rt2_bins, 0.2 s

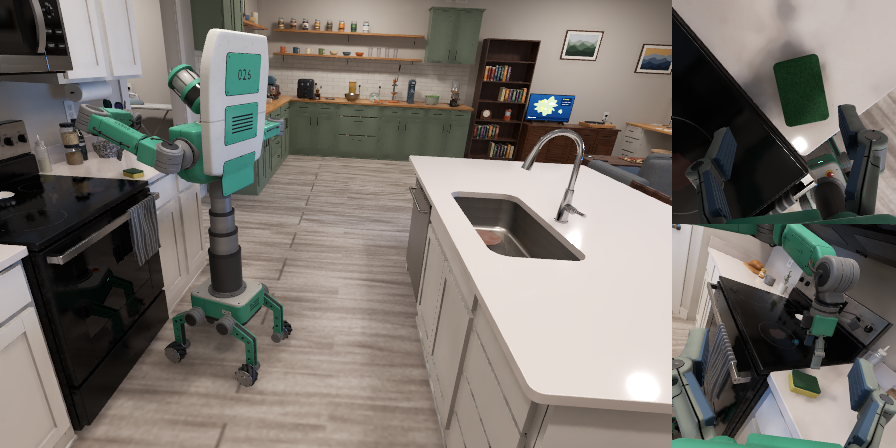R 356 -216 238, 28 96 -7, 93 -25 26, 116. L 563 -28 114, 33 -7 -94, -21 -98 0, 93. Base. Camera -1088 1481 624, 29 -87 -39, -94 -34 4

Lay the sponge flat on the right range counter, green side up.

0 128 128 128 128 128 128 0 123 135 136 127 130 128 51 128 128 128
